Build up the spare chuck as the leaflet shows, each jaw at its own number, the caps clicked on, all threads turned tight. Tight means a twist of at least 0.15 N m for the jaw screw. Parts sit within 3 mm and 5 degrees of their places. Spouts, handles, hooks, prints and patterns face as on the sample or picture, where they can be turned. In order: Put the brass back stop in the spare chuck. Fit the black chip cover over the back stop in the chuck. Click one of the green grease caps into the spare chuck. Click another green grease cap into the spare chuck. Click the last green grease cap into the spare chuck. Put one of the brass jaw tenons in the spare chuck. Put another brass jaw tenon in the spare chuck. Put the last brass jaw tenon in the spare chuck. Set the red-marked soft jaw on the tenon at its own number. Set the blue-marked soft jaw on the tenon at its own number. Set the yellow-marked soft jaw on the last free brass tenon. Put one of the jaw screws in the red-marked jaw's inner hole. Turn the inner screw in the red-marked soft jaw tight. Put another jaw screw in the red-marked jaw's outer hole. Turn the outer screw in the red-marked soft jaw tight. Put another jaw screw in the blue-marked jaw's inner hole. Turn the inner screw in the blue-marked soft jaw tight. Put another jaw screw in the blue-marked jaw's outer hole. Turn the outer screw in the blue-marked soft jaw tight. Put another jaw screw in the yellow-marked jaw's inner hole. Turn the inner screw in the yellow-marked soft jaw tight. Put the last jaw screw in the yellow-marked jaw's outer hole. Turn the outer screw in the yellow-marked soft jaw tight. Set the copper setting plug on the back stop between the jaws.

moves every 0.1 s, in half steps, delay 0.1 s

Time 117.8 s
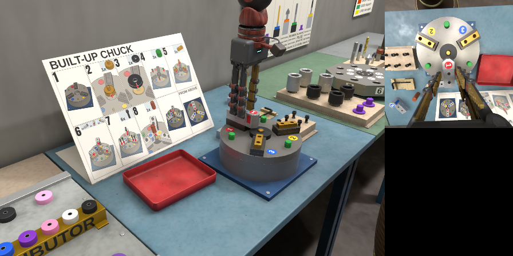C528 R535589448500600500428500431042e599447407

R512476585500488500500
R519498609499484498500
R521510621500480500500
R521518626500478500500
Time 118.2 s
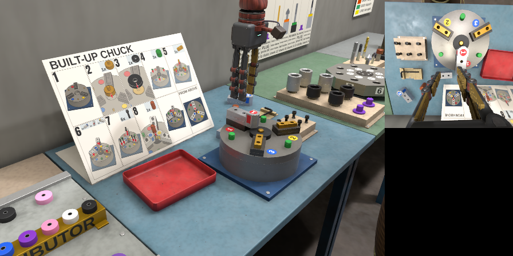C528 R537584464500600500434500425048e601448414

R522524625500476500500
R521528627502474499500
R521532627503472501500
R521538626503472501500
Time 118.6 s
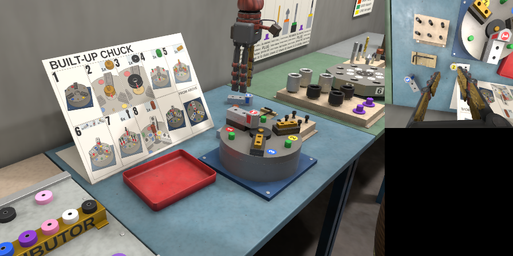C528 R540589489500600498447499415048e598457429

R521540623503474501500
R521542621504476500500
R520542615503478501500
R516542603503480501500
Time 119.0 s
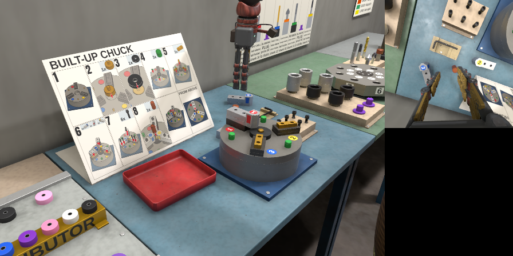C528 R544598515500600499463499407048e597470445

R515542586503484501500
R510536562504490500500
R507528539503494501500
R503516516
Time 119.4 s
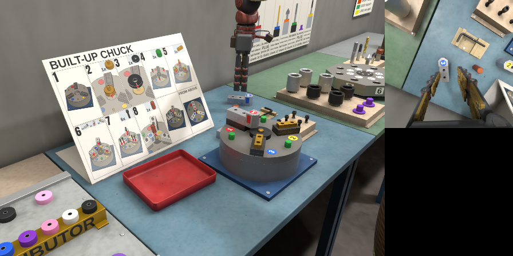C528 R547607533500600499474499404048e596484457

R504510503
R502502499
hold
hold
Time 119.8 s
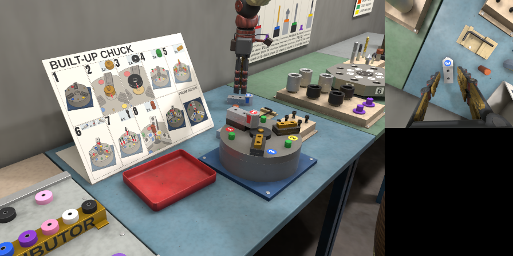C528 R547609535500600499475499403048e596487458

hold
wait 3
R503496496
hold
hold
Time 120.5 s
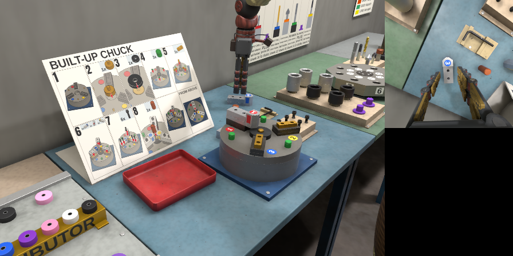C528 R547609535500600499475499403048e596487458

hold
R502500499
R503508501
R504522500
R504534500502502499500
R504542500
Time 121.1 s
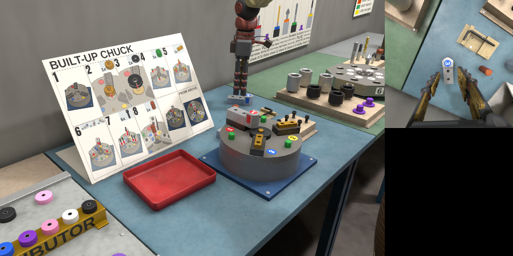C528 R547612535500600499475499403048e596488459

R502538499
R504528498
R502514499
hold
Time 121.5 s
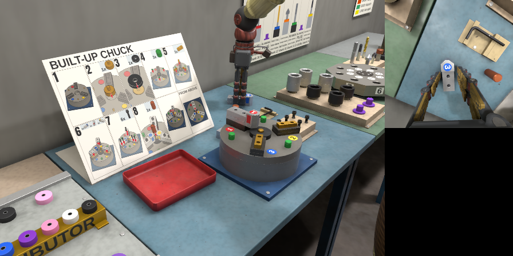C528 R547620535501600500474500403048e595493460

R502498499
R502496499501500502474
hold
hold
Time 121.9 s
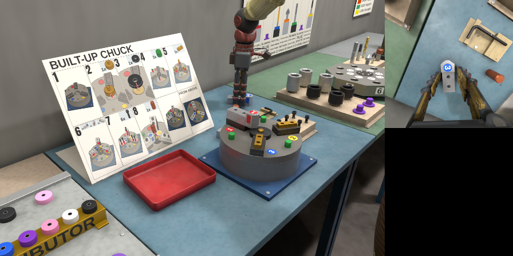C528 R547621535500600500474500403048e595494461

R504496498
hold
hold
hold
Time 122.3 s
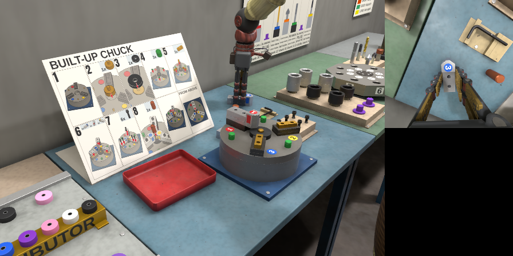C528 R547621536500600501474500403032e595493460

hold
hold
hold
R504494498
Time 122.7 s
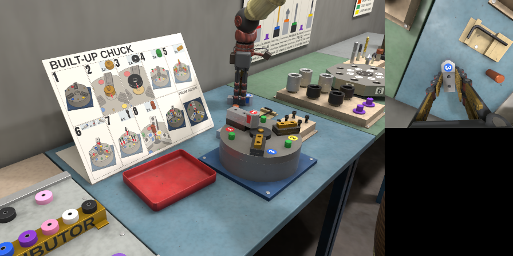C528 R547621536500600501474500403032e595493460

R504490498
R503476496500498500500
R502460495500496500500
R498434483500490500500
R500416467502484499500
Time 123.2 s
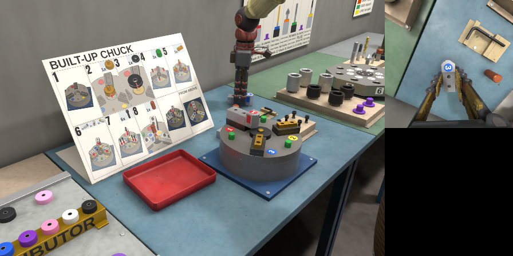C528 R547618535500600500475500403032e595491459

R497406444504476498500
R499408425504470498500
R498416408501464497500
R496422400501460497500
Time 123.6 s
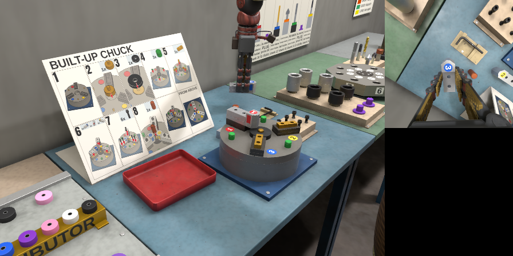C528 R547603525500600503490503400032e597475450

R495432393501456497500
R495438389504454498500
R496444386504452498500
R498446385504452498500
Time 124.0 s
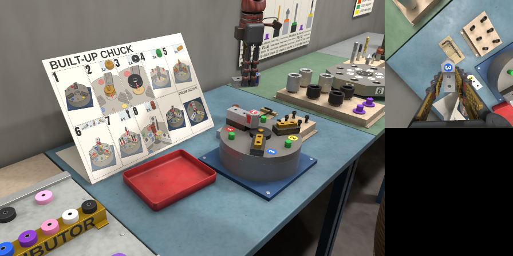C528 R545590504501600505520505402032e600459434

R497452384502452499500
R495458385503452501500
R496464382503450501500
R495466380503450501500
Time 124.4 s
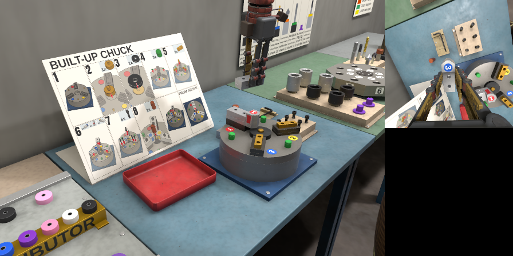C528 R545582480499600508551508414032e605447417

R495472378503452501500
R495476378503454501500
R495484378504456503500
R495492378502456504500
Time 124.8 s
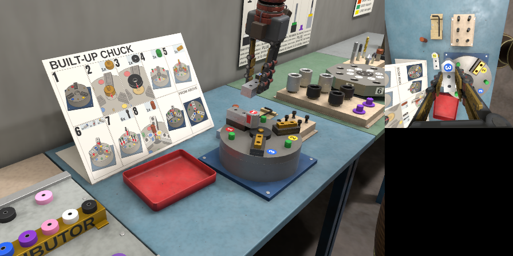C528 R543577456495599510576511436032e612440402

R497506379501460502500
R496516386501464502500
R495532407501470502500
R497542430499476503500
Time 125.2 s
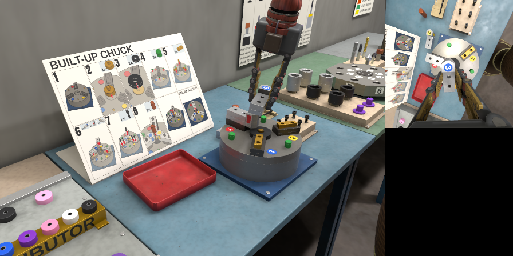C528 R542579432490599511591513460032e616437392

R499542461498484501500
R502534481
R502518495500496500500
R504506498
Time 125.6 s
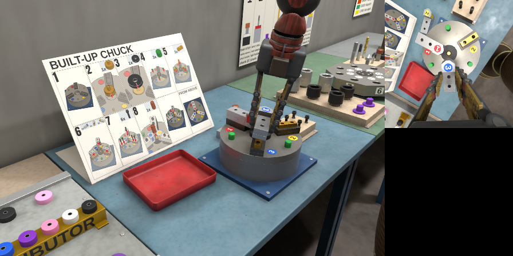C528 R542588422489599509595513472032e612439391

hold
hold
R502492499
hold
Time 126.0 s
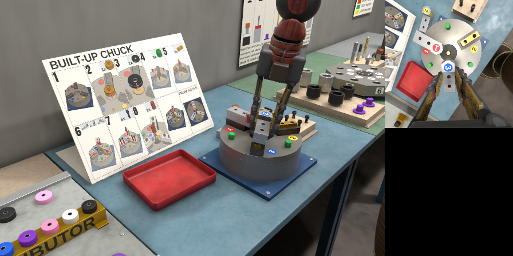C528 R542590422489599509595513473032e611440391

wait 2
R502492499501500502500
R503494501
R504498500501502502500
R504502500
